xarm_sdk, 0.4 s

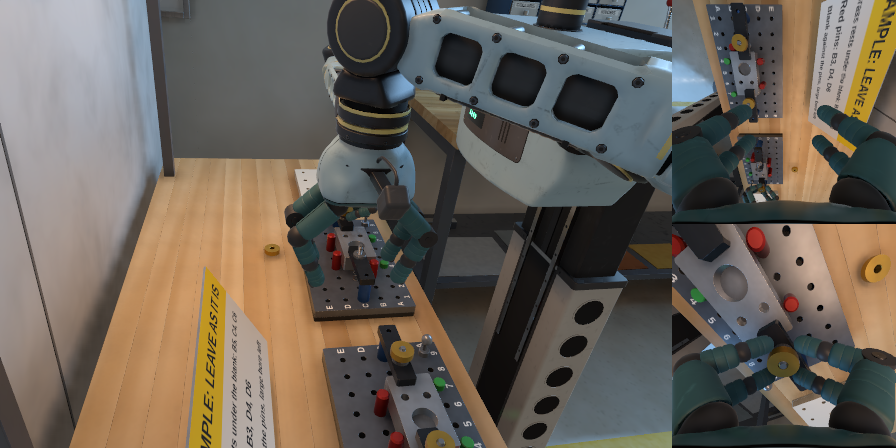R 313 -110 71, 0 0 -100, 87 -50 0, 17, tips 19 -16 109, 19 17 109, -19 16 109, -19 -16 109. L 403 300 251, 0 0 -100, 100 -1 0, 64, tips 19 40 124, 19 -39 124, -19 -40 124, -19 40 124. Base. Camera 513 667 516, -20 -84 -50, -98 18 9
right.set_servo_cartesian([312.7, -110.4, 71.0, 179.8, -0.2, 60.0])
right.set_gripper_position(128)
right.move_thumb(18.6, -16.4, 108.9)
right.move_index(18.6, 16.6, 109.2)
right.move_middle(-18.6, 16.4, 108.8)
right.move_ring(-18.6, -16.3, 108.8)
left.set_servo_cartesian([402.7, 300.2, 251.1, -180.0, 0.0, 89.4])
left.set_gripper_position(484)
left.move_thumb(18.7, 40.3, 123.9)
left.move_index(18.6, -39.5, 124.1)
left.move_middle(-18.6, -39.5, 123.7)
left.move_ring(-18.6, 39.9, 124.0)
base.move(0.0, 0.0, 0.0)

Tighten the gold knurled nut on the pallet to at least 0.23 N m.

right.set_servo_cartesian([312.7, -110.6, 71.2, 180.2, 0.1, 126.8])
right.set_gripper_position(127)
right.move_thumb(18.6, -15.9, 108.6)
right.move_index(18.6, 16.7, 109.3)
right.move_middle(-18.6, 17.1, 108.9)
right.move_ring(-18.6, -16.2, 108.9)
left.set_servo_cartesian([402.8, 300.2, 251.0, -180.0, 0.0, 89.4])
left.set_gripper_position(485)
left.move_thumb(18.7, 40.5, 123.9)
left.move_middle(-18.6, -39.3, 123.5)
left.move_ring(-18.6, 40.2, 124.1)
base.move(0.1, -0.1, 0.0)
